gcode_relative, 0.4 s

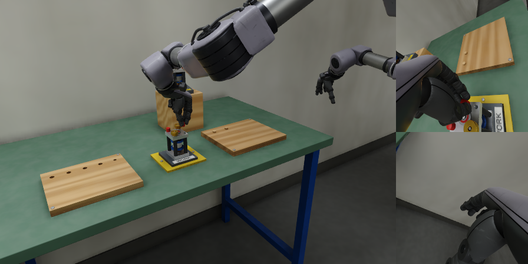R 612 -203 945, 5 -22 -97, 99 -12 7, 96, tips 15 -12 123, 26 105 124, 5 106 125, -16 106 122, -40 102 103. L 413 510 994, -1 0 -100, -70 71 0, 4, tips 15 -37 124, 21 -55 125, 5 -57 125, -12 -43 56, -28 -40 51. Base. Camera -517 721 1365, 88 -25 -40, -28 -96 -3

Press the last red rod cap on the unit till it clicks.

T2 G91 G1 X-3.5 Y-3.6 Z-7.6 A0.5 B-0.4 C0.3 S0.0
